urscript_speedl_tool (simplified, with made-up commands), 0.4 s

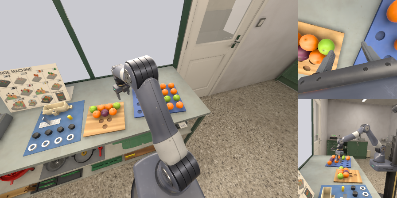R -188 603 567, -3 100 3, 74 0 68, 70. Base. Camera 703, 0 75 66, 100 0 0

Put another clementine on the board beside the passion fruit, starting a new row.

speedl(in_tool([0.061, 0.223, 0.002, 0.00, 0.05, -0.06]), a=5)
rq_move(92)
set_base([0.000, 0.000, 0.000])
